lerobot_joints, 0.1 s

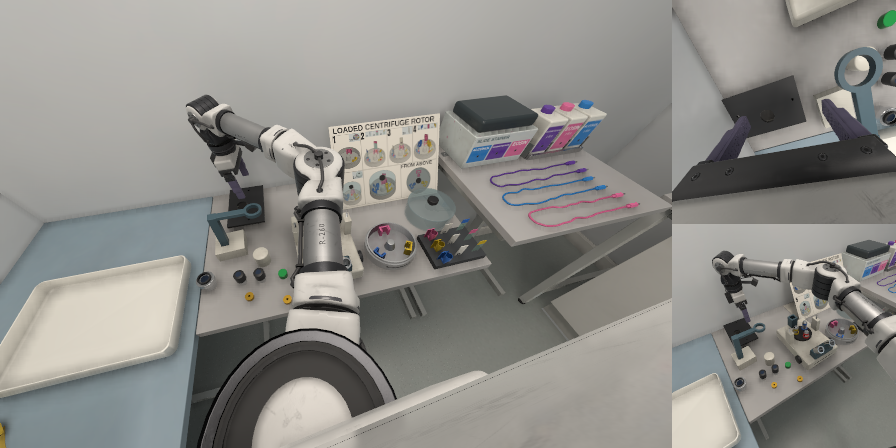R joints 21 93 -89 62 -91 97 140, 879 89 960, -2 -9 -100, -99 16 1, 100. Torso joints 663. Base. Head -17 50. Camera 243 -23 1450, 61 -19 -77, -30 -95 0
{"j1.pos": 21.3, "j2.pos": 93.2, "j3.pos": -88.7, "j4.pos": 61.9, "j5.pos": -91.1, "j6.pos": 97.0, "j7.pos": 139.7, "grip.pos": 91, "t1.pos": 663.5, "forward.pos": 0.0, "left.pos": 0.0, "turn_left.pos": 0.0, "pan.pos": -17.3, "tilt.pos": 50.4}

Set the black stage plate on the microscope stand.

{"j1.pos": 15.5, "j2.pos": 90.4, "j3.pos": -91.2, "j4.pos": 55.7, "j5.pos": -93.4, "j6.pos": 94.0, "j7.pos": 137.5, "grip.pos": 91, "t1.pos": 663.5, "forward.pos": 0.1, "left.pos": -0.1, "turn_left.pos": 0.0, "pan.pos": -17.2, "tilt.pos": 50.4}
